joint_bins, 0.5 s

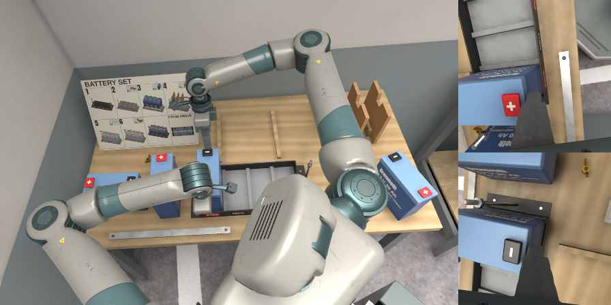R joints 101 41 -107 102 -70 77 5, 570 -191 166, -19 15 -97, 75 -61 -24, 0. L joints 86 11 -89 131 74 -91 -10, 413 -57 164, 18 -14 -97, -75 62 -23, 0. Torso joints 677. Base. Camera 23 132 1072, 44 -33 -84, -67 -74 -6

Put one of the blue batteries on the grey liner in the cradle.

125 128 128 126 127 127 126 0 126 128 126 127 125 129 127 1 127 128 128 128
